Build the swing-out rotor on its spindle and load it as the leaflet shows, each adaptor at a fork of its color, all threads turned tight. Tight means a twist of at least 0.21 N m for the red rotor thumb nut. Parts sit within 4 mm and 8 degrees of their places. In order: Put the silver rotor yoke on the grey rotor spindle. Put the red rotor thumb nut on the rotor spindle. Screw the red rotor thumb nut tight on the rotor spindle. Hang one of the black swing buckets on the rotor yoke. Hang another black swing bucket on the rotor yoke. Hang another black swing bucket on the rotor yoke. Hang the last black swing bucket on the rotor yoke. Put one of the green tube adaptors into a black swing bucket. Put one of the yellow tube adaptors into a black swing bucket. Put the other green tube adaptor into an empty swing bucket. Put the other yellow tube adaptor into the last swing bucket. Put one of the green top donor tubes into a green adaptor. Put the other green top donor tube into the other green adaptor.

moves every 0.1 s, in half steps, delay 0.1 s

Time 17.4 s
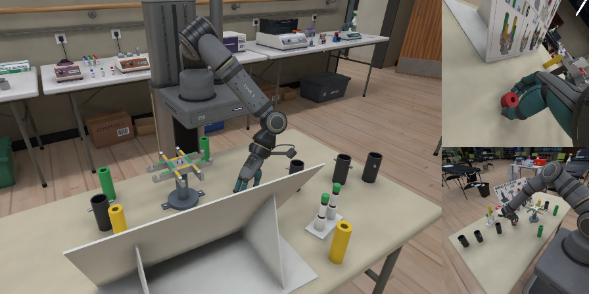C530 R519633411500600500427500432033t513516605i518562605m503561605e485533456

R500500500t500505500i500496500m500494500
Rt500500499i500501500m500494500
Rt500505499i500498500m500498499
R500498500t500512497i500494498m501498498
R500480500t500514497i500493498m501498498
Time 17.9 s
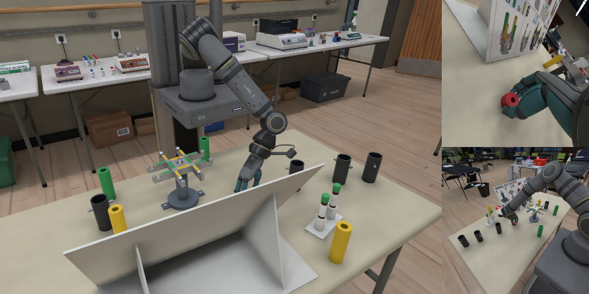C530 R519633411500600500427500432027t513518605i518559605m503556606e485533456

R497458499t500511498i500495499e487474509
R493424499t501511498i500494499m500495499e477456516
R486400498e467438528
R470384499501498502500t501511497i499493498m500494498e458422541
R454378498501494502500t501513497i499492498e452416551
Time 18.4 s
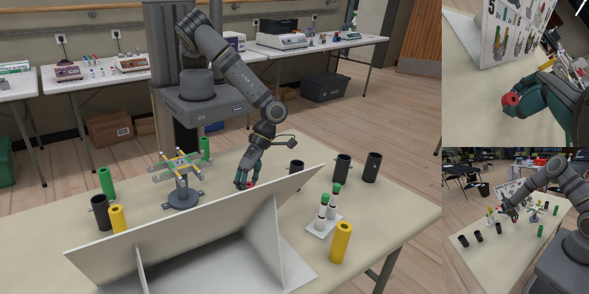C530 R518623411500600500427500432025t513520604i518558605m503557606e482526459

R435382499501492502500t501515496i499491498e444414562
R419392498500492500500t501516496m500494498e439418571
R404406497500490500500
R393418496500490500500
R384428496501488502500
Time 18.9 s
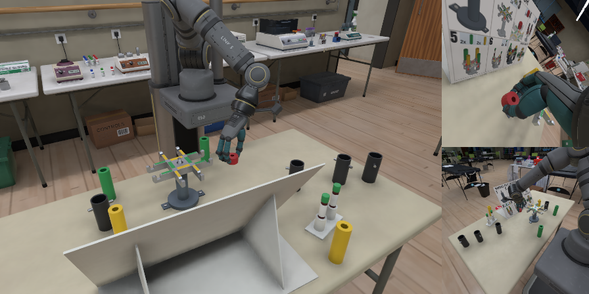C530 R507601411500600499430500429024t513520604i518558605m503557605e470509472

R380438497501488502500
R382450497501488502500e471458581
R389468497500488500500e477472565
R411502497500490500500
R436534497
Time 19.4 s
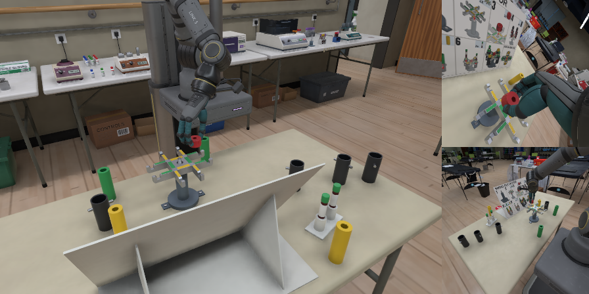C530 R481587410500600499437500422024t513521604i518558605m503557605e462498490

R463550498
R483550497
R496532500501498502500
R500516500
hold
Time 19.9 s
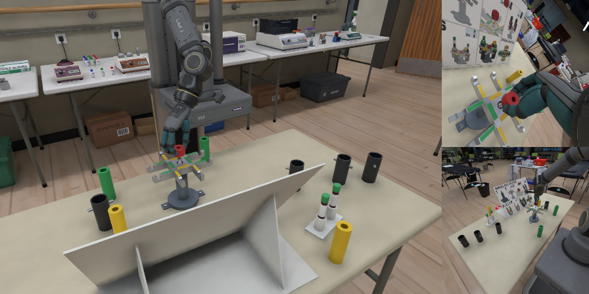C530 R472594409500600500439500421024t513521604i518558605m503557605e459500488

hold
hold
R499510498499500498500
R499518498
R500524500
R500522500
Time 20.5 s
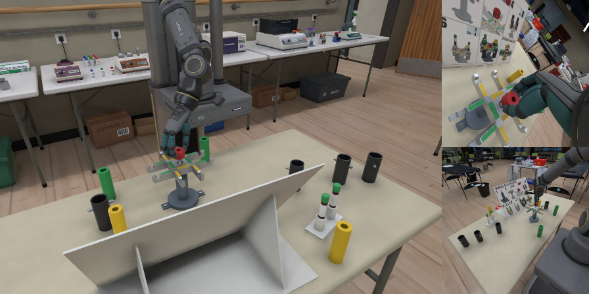C530 R472596410500600500440500420024t513521604i518558605m503557605e459500487

R500516500
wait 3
Rt500508498i500495499m500497499
Rt500501500i500500501m500499500
Rt500499500i500501500m500501500
Rt500499500i500502500m500502500
Rt500498500i500502500m500503500
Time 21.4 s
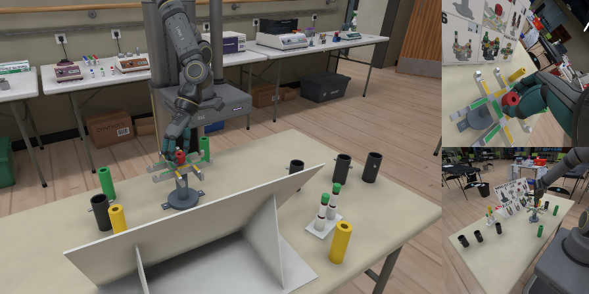C530 R472599410500600499440500420026t513519605i518559606m503557605e458502485

Rt500498500i500503500m500503500
Rt500493500i500507500m500508500
Rt500494500
hold
Rt500499500m501502500
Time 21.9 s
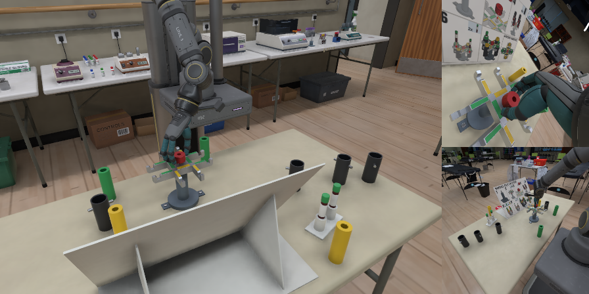C530 R472600410500600499440500420039t513513605i518565606m503565605e458502485

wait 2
R498500492
R494498479
R493498468
R495498462
R494498461t500501500
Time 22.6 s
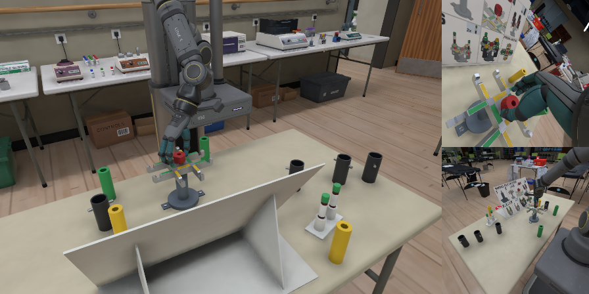C530 R471600407500600500440500420043t513511605i518567606m504567605e457503484

R487500457t501505500
R472500462t500508500e480520483
R453500472t499511500
R445500497t497511499
R456500529t494508499
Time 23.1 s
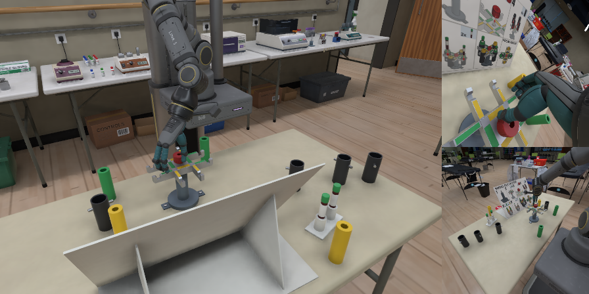C530 R469599399500600500440500420045t518509605i518567606m504567605e454507480

R481500547t494503499
R508500547t498497500
R524502535t500495501
R534502523t501492501
R540502509t503491501
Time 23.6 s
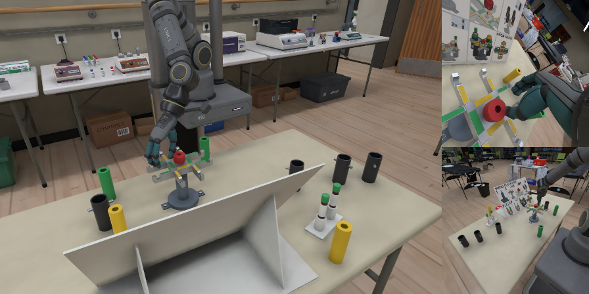C530 R464599406500600499440500420035t510519604i518567606m504567605e455503485

R539502494t504491501
R534500478t507493501
R521500467t509497501
R507500461t509501500e488522472
R493500459t507505500e485524474
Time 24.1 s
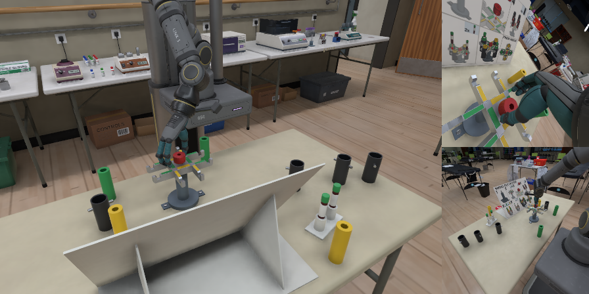C530 R470600406500600499440500420049t509505604i518567606m504567605e457503483

R477500462t505508500
R454500471t502510500
R448502495t499511500
R457500526t497509500
R481502547t495505500
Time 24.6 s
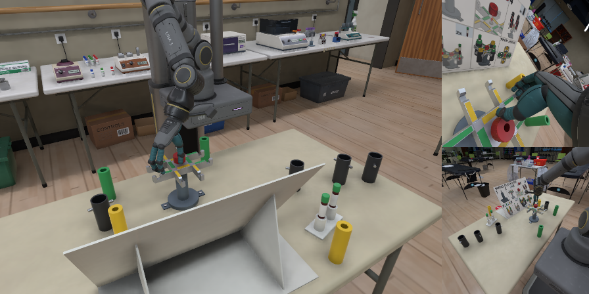C530 R466600399500600499440500420043t521511604i518567606m504567605e454507480

R505500551t493501500
R524502539t492496500
R536502527t493490501
R540502509t497487501
R541502493t501487501
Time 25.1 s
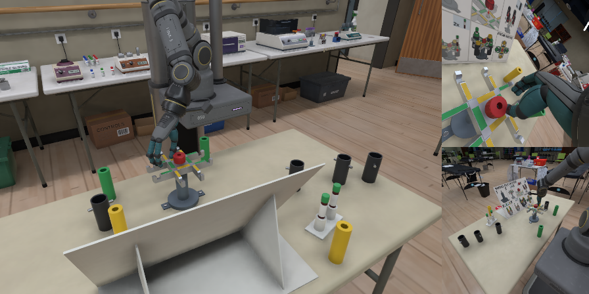C530 R464600407500600499440500420031t511523603i518567606m504567605e456502485

R537502479t506489501e497516477
R527502469t509493501
R510500462t511499501
R493500459t509504501
R474500462t507508500
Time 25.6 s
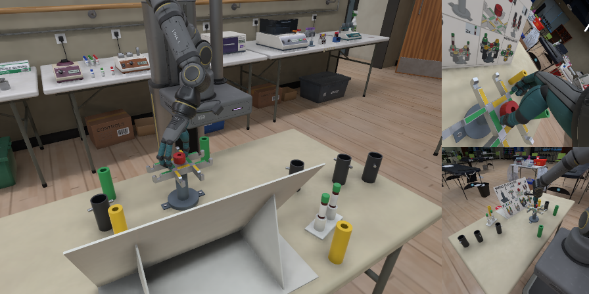C530 R471600405500600500440500420051t508503604i518567606m504567605e456505481

R454500471t504510500
R448502495t500512500
R457500526t497510500
R479502548t495506500
R505502551t493501500e507478528
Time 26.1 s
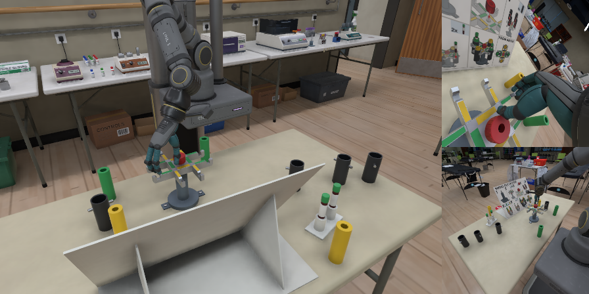C530 R464600400500600499440500420040t521515604i518567606m504567605e454506481

R524502539t492496500
R535504525t493490501
R540502509t497487502
R542502495t501487502
R537502479t506488501
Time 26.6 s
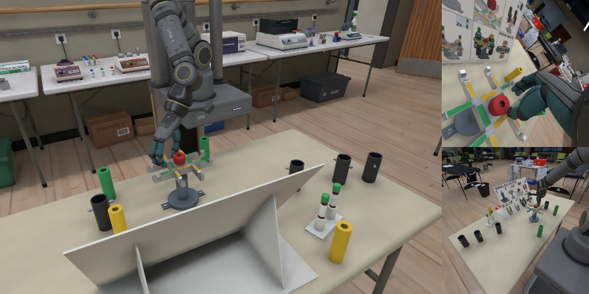C530 R466600408500600499440500420034t508521603i518567606m504567605e455503485

R525500470t509493501
R507500461t511498501
R493500459t509504501
R475500463t507508500
R454500471t503511500
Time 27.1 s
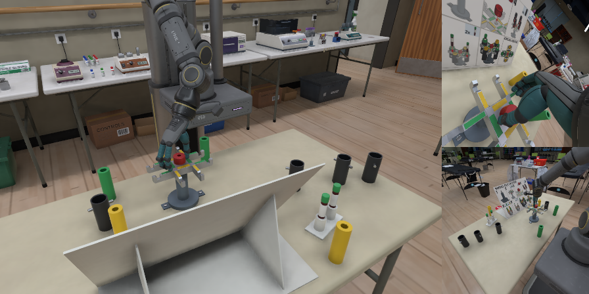C530 R471600403500600500440500420053t512501604i518567606m504567605e456505480

R448502495t500512500
R457500526t497511500e488488526
R479502548t495506500
R505502551t493502500
R524502539t492496500
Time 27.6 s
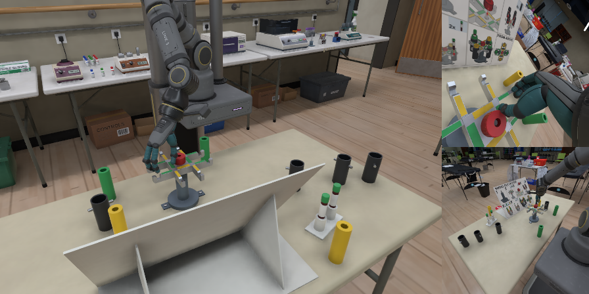C530 R463600402500600499439500420035t520520604i518567606m504567605e453505483

R537502524t493491501
R545502513t497488501
R548502507t500487501
R545502504t505488501
Rt508492501
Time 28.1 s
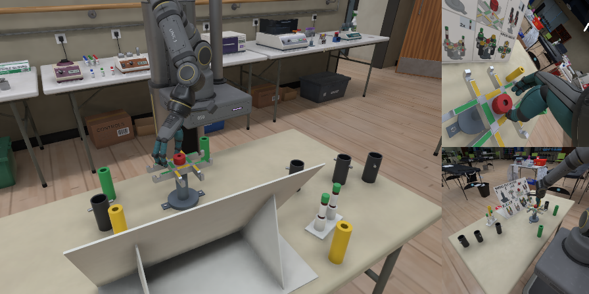C530 R467600408500600499440500420038t505517603i518567606m504567605e456503484

R512500501t506498501
Rt503503500
Rt501504500
Rt500504500
R498500496
R494500487
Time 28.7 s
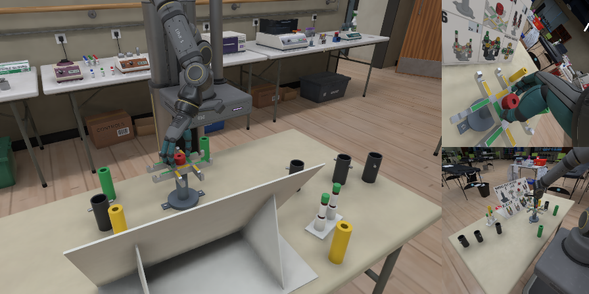C530 R472601409500600499440500420043t513511604i518567606m504567605e457503484

R488502477
R491502469
R493500463
R490500458
R482500455t500509500
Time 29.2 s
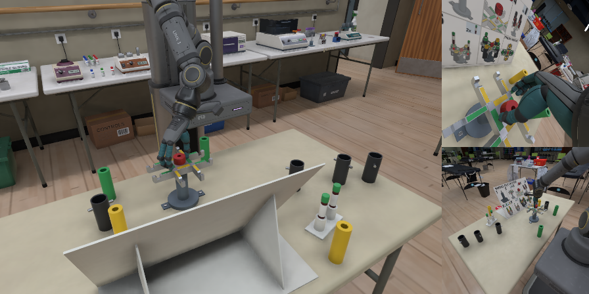C530 R471601405501600500440500420049t513505605i518567606m504567605e456505481

R459500462t498511500e478520487
R440502479t497512499
R437500514t496509499
R454500546t498502500
R492500555t500497501
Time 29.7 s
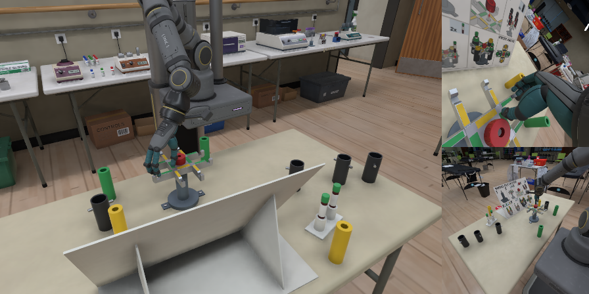C530 R463601399500600500440500420038t513516604i518567606m504567605e452507480

R523500551
R544500538t501497500
R547500530
R547500517t501498500
R545502504t502498500e505506488
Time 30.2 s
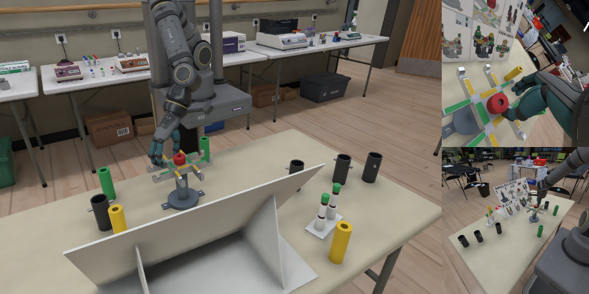C530 R465601408500600499440499420040t511514605i518567606m504567605e456502485

R532502497
R517502498
hold
Rt500503500i500497500m500497500
Rt500505500i500495500m500495500
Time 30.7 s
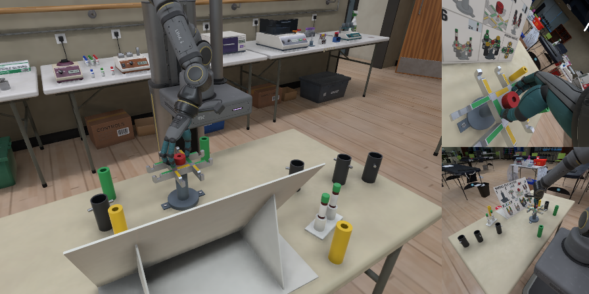C530 R472601410500600499440500420043t513512605i518567606m504567605e457503484

Ri500495500m500495500
Rt500505500i500494500m500495500
Rt500504500i500494500m500495500
Rt499504500i500494500m500495500
Rt499505500i500494500m500495500
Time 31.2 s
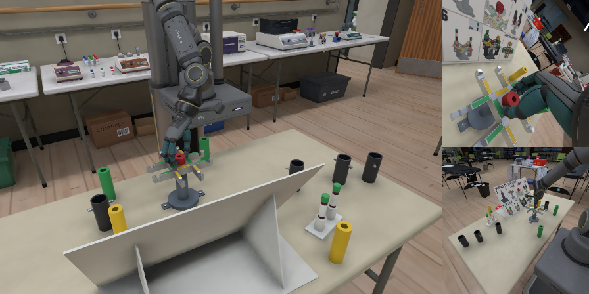C530 R472601410500600499440500420031t513517605i518560606m504560605e457503484

Rt499500500i500499500m500494500
Rt500506498i500494498m500498499
Rt501518495i499487496m500495497
Rt503527491i499482494m500492496
Ri499482494
hold
Rm500491497
Rt501525492
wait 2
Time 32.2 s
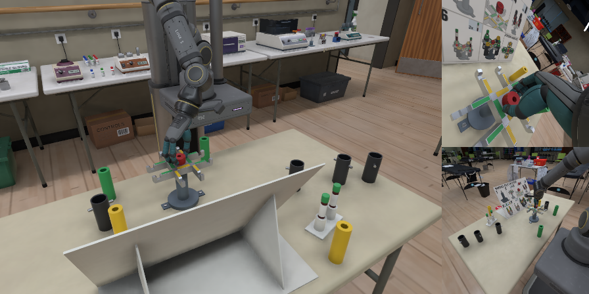C530 R472601409500600499440500420023t514520604i518556606m503556605e457503484

R500500500500514500500
R500500500500528500500
R500500500500540500500t501527490i499481493
R498498501500542500500t502528489i499480492
R498498501502544499500t503528490m501490496
R498500501502542499500i498481493
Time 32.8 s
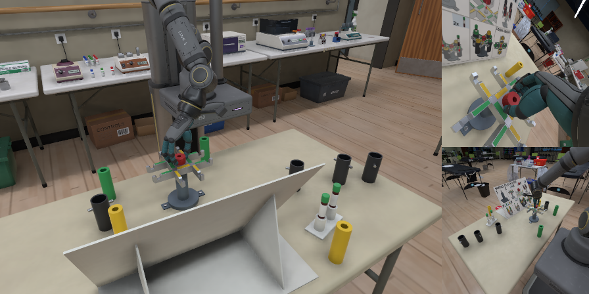C530 R472601409500600499426500433023t512520604i519555605m503556605e458504481

R500500500500542500500t503529489i498480493
R500498500500542500500e504520473
R500498500501544502500
R501500502500544500500
R501500502500542500500
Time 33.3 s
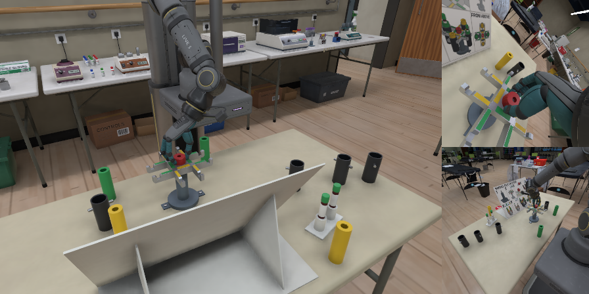C530 R472601409501600499410500456023t511520604i520555606m504556605e459508476

R501500502500542500500t506529489
R501498502502542499500
R501500502502542499500
R500500500500542500500
R500500500500542500500e504524476
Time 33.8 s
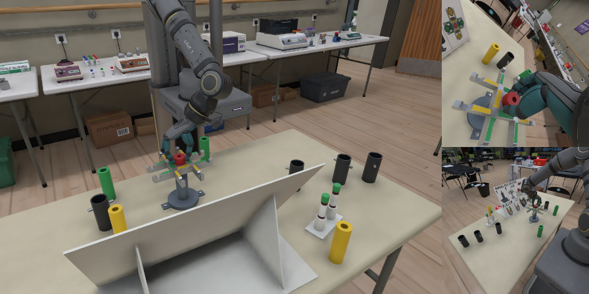C530 R472601409500600500401500489022t512520604i520555606m504556605e462512471

R501498502500544500500
R501498502500544500500
R503498501500544500500
R502500499500540500500
R502500499500528500500
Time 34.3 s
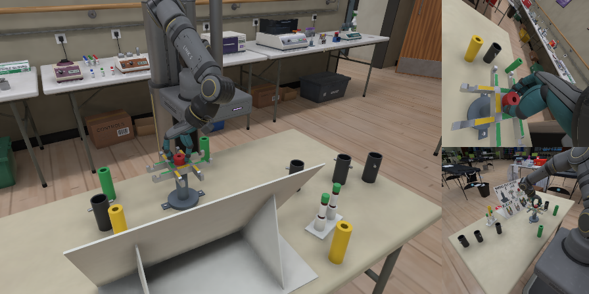C530 R472601409500600500402500520022t512520604i520555606m504556605e463516466

Rt507529489i497480492
hold
hold
Rt506522493i497485494m500492497
Rt502508498i499495498m500497499
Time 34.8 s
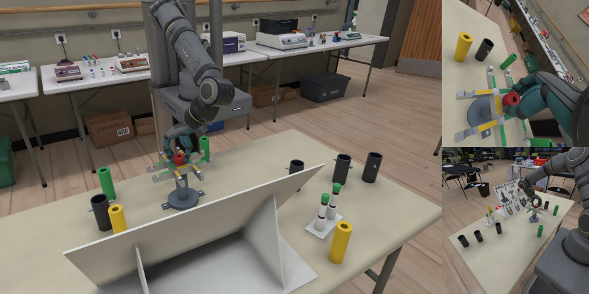C530 R472601409500600500405500532022t512521604i520555606m504556605e464518464

Rt500499500i501500500m500501500
Rt500499500i501501500m500501500
Rt500498500i500501500m500502500
Rt500498500i500501500m500502500
Rt500495500i500506500m500505500
Rt501493500i499511499m500508500
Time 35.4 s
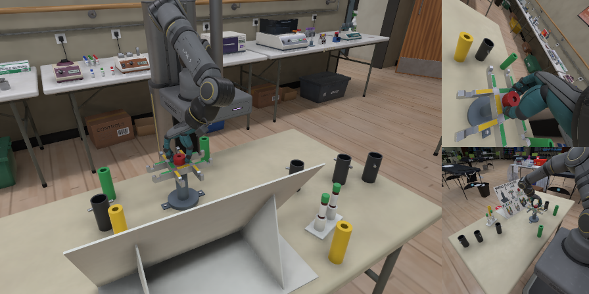C530 R472601409500600500405500532029t511518604i520558606m504560606e464518464

Rt501495500i498509499m500506500
Ri498504500
R500498500
Rt501500500i499499500
hold
hold
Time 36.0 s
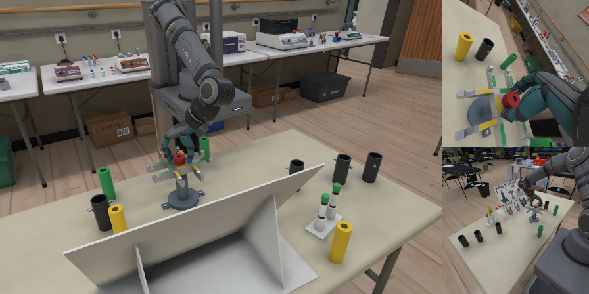C530 R472601409500600500405500532042t513512604i518567605m504567606e464518464

R500500500500494500500t500502500i500498500m500498500
R500500500500484500500t500506500i500496500m500497499
R500500500500472500500t500502500i500498500m500498499e490488512
R500498500500462500500
R500498500500456500500
R500500500500452500500
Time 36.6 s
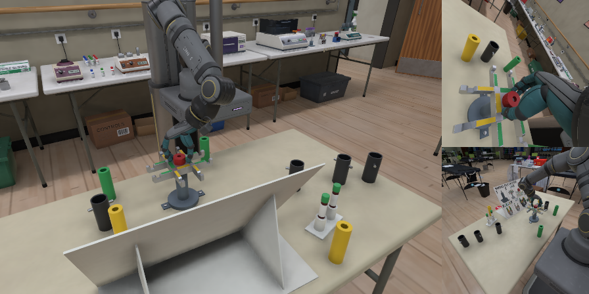C530 R472601409500600500402500519037t513515604i518564605m504564605e463517466

R500500500500452500500
R500500500500450500500
R500498500500450500500e487478527
R500498500500450500500
R500500500500452500500
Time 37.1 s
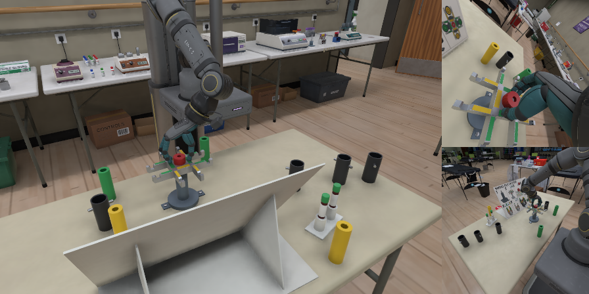C530 R472601409500600500401500484037t513514604i518564605m504564605e461511471

R500500500500452500500
R500500500500450500500
R500500500500450500500
R500498500500450500500
R500498500500452500500e487482531
